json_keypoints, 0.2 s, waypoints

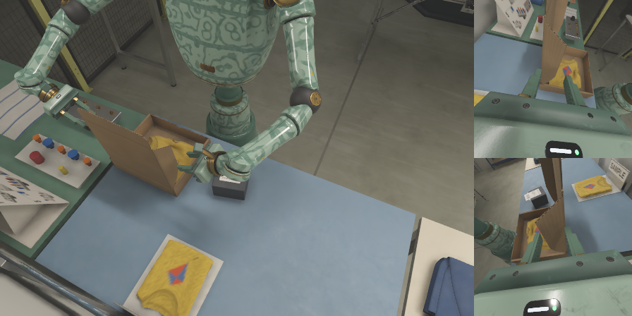R 491 -281 259, 0 87 -49, 100 -1 -1, 44. L 497 115 260, -2 -87 -50, -100 2 0, 44. Base. Camera 900 502 1060, -49 -26 -83, -43 90 -3
{"right": {"points": [491.1, -385.5, 317.9, 458.9, -281.0, 259.0, 523.2, -281.4, 258.3]}, "left": {"points": [499.5, 218.7, 319.4, 464.9, 115.5, 259.6, 529.1, 114.1, 259.4]}, "base": [0.0, 0.0, 0.000]}

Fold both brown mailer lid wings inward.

{"right": {"points": [492.3, -385.1, 316.5, 460.3, -280.6, 257.6, 524.5, -281.1, 256.8]}, "left": {"points": [501.5, 215.0, 318.0, 467.0, 111.8, 258.2, 531.3, 110.4, 258.0]}, "base": [0.0, -0.2, 0.000]}
